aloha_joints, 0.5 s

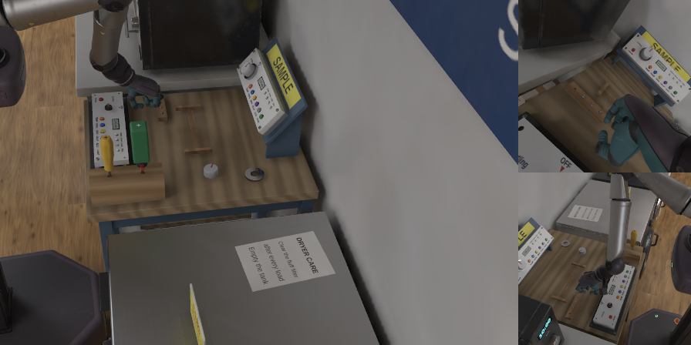R joints 15 74 35 116 27 -49 -48, 468 138 49, 0 0 -100, 99 12 0, 6, tips 18 32 106, 18 62 108, 6 44 74, -9 41 66, -22 39 59. Torso joints 884. Base. Camera 297 -1507 1209, 24 72 -65, 96 -27 5
[0.263, 1.294, 0.618, 2.030, 0.474, -0.862, -0.832, 0.06, 0.018, 0.032, 0.106, 0.018, 0.062, 0.108, 0.006, 0.044, 0.074, -0.009, 0.041, 0.066, -0.022, 0.039, 0.059, 0.884, 0.000, 0.000, 0.000]

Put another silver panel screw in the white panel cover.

[0.043, 1.393, 0.672, 1.741, 0.781, -0.924, -0.874, 0.06, 0.018, 0.032, 0.106, 0.018, 0.062, 0.108, 0.006, 0.044, 0.074, -0.010, 0.041, 0.066, -0.021, 0.040, 0.059, 0.883, 0.000, 0.000, 0.000]
